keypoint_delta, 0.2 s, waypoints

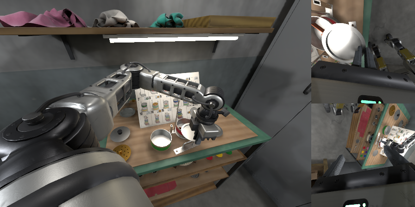R 309 86 -162, -26 85 46, -66 -50 55, 110. L 176 381 269, 0 100 0, 6 0 -100, 9. Base. Head 49 35. Camera 1354, 0 58 81, 100 0 0

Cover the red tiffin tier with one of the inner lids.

R500500500 L496509539499500510500500492 E500500
